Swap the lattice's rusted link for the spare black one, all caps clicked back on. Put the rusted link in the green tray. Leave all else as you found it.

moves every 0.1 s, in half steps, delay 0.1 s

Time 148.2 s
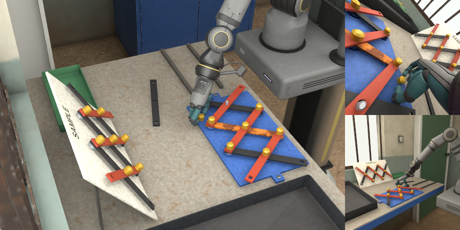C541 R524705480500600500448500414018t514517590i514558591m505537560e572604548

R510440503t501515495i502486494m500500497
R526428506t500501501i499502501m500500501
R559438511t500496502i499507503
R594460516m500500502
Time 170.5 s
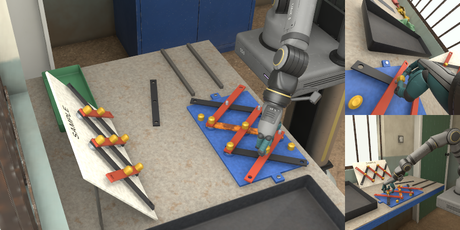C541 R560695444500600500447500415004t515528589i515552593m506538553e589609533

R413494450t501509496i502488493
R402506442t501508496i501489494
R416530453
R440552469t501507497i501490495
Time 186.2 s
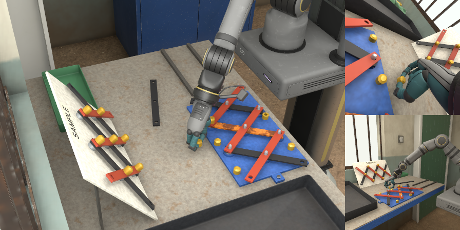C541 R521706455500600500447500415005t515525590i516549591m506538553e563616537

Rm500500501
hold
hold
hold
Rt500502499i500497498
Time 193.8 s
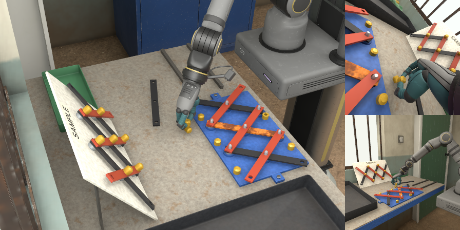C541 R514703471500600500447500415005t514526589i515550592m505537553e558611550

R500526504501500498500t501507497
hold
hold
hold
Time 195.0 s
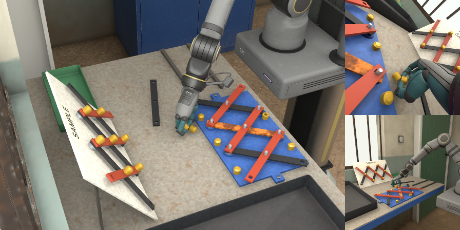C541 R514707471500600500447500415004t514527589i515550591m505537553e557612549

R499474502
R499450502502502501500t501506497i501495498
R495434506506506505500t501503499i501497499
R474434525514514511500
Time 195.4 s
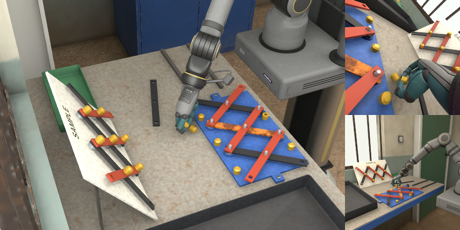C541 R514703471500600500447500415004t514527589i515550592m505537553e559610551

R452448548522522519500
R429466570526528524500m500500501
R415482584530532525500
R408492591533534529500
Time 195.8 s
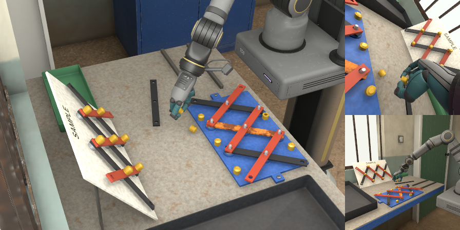C541 R507695479492599511438504421004t514527589i516551593m505537553e565607550

R407498593533534529500t500504498i500496498
R406498595534534530500t500505498i500495498m500500499
R404500594534534530500t501506497i501494497
R404500594534534530500i501493497
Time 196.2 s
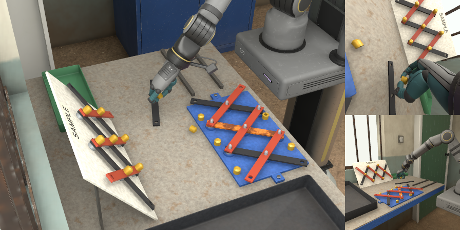C541 R493695493482594530425506435004t514527589i515551593m505538553e566608546

R404502594534534530500t501507497i501492496
R408506591533532529500
R413516585531532528500t501508497i502491496
R434536564528528525500
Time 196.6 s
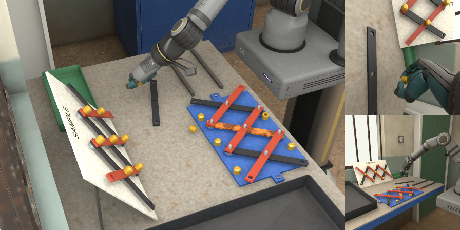C541 R479695508476583550414505450004t514528588i515550592m505537553e563613541

R456554541524522520500
R480560519515514514500
R492552507t501507498i501493497
R498534504t500504499i500495498
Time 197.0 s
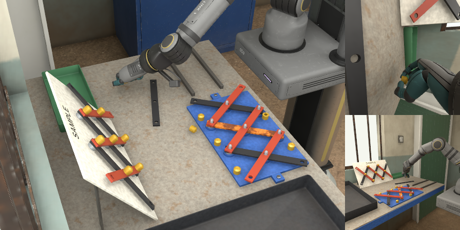C541 R472702515474574562408501461003t514528589i516550593m505537553e560621534

Rt500503499i500496498
Rm500500501
hold
hold
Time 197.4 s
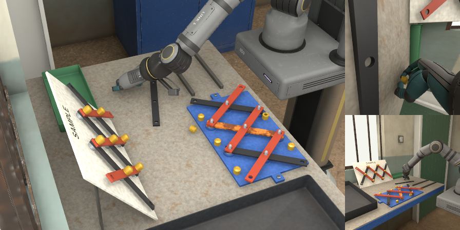C541 R472705515474573563408500461004t514527589i515551593m505537553e560622532

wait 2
R502502501t501504499i501495498
hold
Rm500500499
Rt501506498i501494497
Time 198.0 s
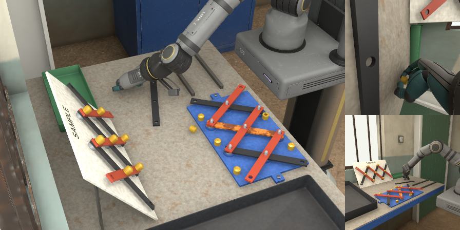C541 R472705515474573563408500461004t514527589i515551593m505537553e560622532

Ri501493497
Rt501507497i501492496
Rt501508497
R499502502i502491495
R499504502
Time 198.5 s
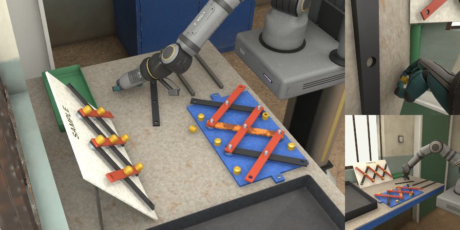C541 R472705515474573563408500461003t514528589i515551593m505537553e560622532

R499508502502502501500
hold
hold
hold
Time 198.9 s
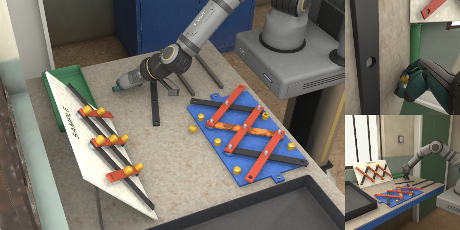C541 R472705515474573563407499462003t514528589i516550592m505537553e560622532

hold
Rt500504499i500496499
Rt500500499i500499500
Rt500499500i500501500
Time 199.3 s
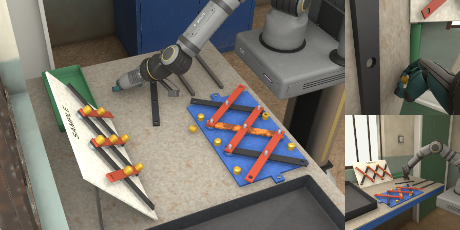C541 R472705515474573563407499462004t514527590i515550592m505537553e560623532

Rt500499500i500502500
Rt500498500i500502500
Rt500497500i500503501
Rt499491500i499511501m500499503
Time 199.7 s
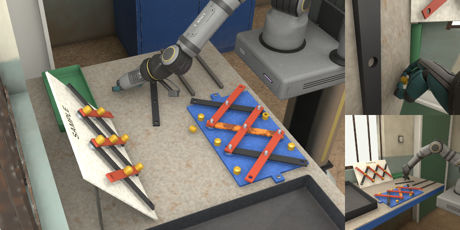C541 R472706515474573563407499462007t514525590i515552591m505537553e560623532

Rt500489501i499514501m500499506
Rt500494501i498514501m500499507
Ri498511501m500500505
R499496502m500500504
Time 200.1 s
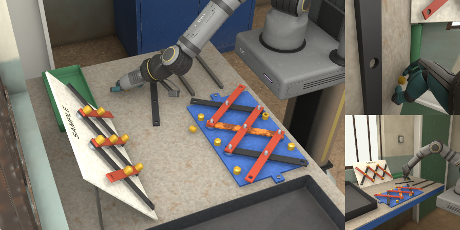C541 R472706515474573563407500462021t513516590i514564591m505536559e560623532

R499482502t501502500i500498500
R499472502493500497500t501505499i501491499m500500499
R500468500482500491500t501508498i502487497m500500497
R500474500470500488500
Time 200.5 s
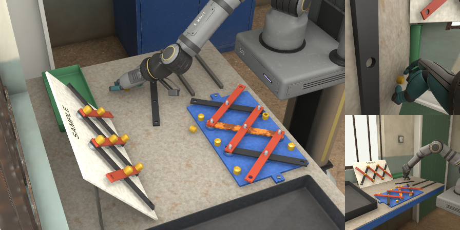C541 R472704515474574563407500462017t514519590i514561591m505536561e561620534

R499482502463500484500t500496501i499503501m500500502
R499486502458500482500t500494502
R498488504456500481500
R498488504454500480500i500502501
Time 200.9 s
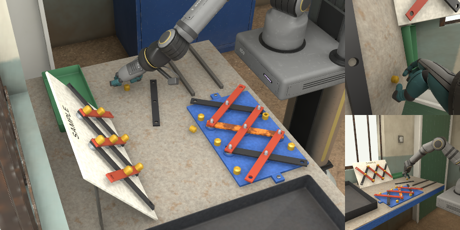C541 R473701514481586548407500462017t514518590i514561591m505536561e560615541

R498490504454500480500
R498490504453500482500
R498492504453500482500
R498492504455500483500
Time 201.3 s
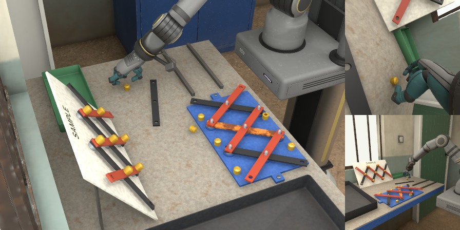C541 R473700514490596526407500462019t514517591i514562592m505536562e557612549

R498492504456500481500
R499492502461500484500
hold
hold
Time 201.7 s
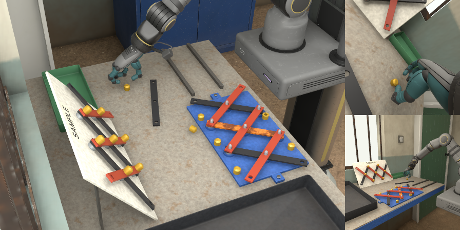C541 R473699513499600504407500462019t514517591i514562592m505536562e554611559

hold
hold
hold
R499484502
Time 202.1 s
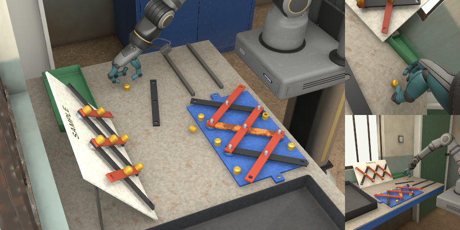C541 R473699513500600501408500462019t514517591i514562592m505536562e553611560

R503466499500502500500
R518456486500510500500
R541458471500518500500
R570472451500528500500
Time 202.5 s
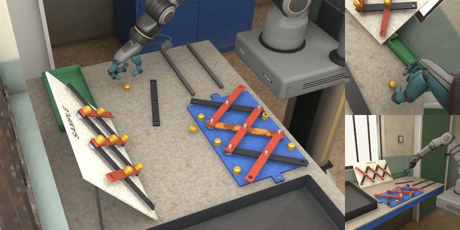C541 R475694512500600500406500465019t514517591i514562592m505536562e557609560

R590484437500534500500e567474448
R596504433499536502500
R590524437499536502500
R564546455499532502500
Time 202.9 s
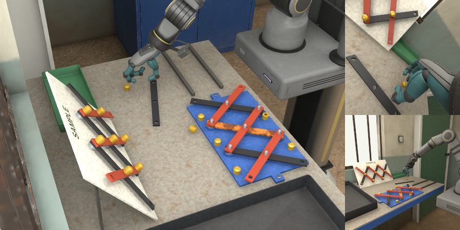C541 R489694502500600500402500482019t514517591i514562592m505536562e566606551

R537562473500524500500
R513562491498516499500
R504554500
R502536501
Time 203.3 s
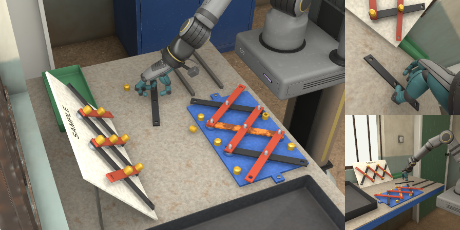C541 R493703499500600500400500493019t514517591i514562592m505536562e567608545

hold
hold
hold
hold
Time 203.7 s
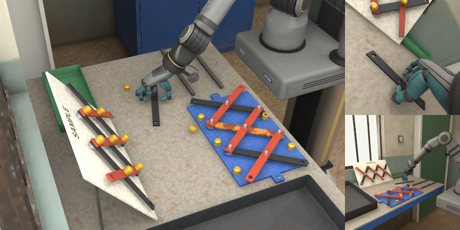C541 R493705499500600500400500493019t514517591i514562592m505536562e566609543

R498500504
R498502504
R497506505
R496512503
R497514501
R500514500
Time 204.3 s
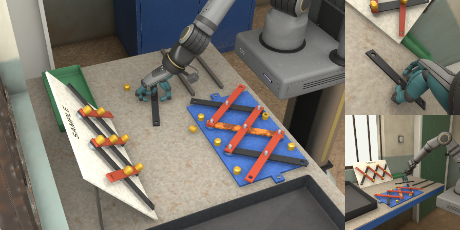C541 R493706499500600500400500493019t514517591i514562592m505536562e566610543

R500510500
hold
hold
hold
Rt500505500i500496501
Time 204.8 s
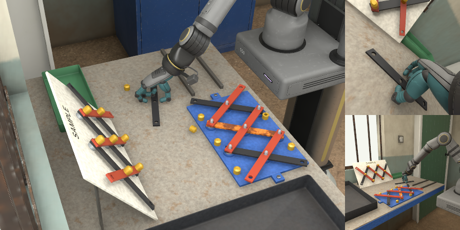C541 R493707499500600499400500493019t514517590i514562591m505536562e566610542

hold
Ri500496501
Ri501496501
Ri501496501
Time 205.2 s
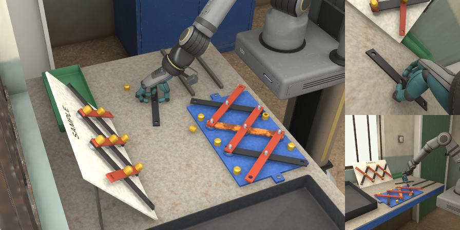C541 R493707499500600499400500493013t514521590i514558591m505536562e566610542

Rt501502500i501496501
Rt501503501i500496501
Rt500498501i500496501
Ri500496501
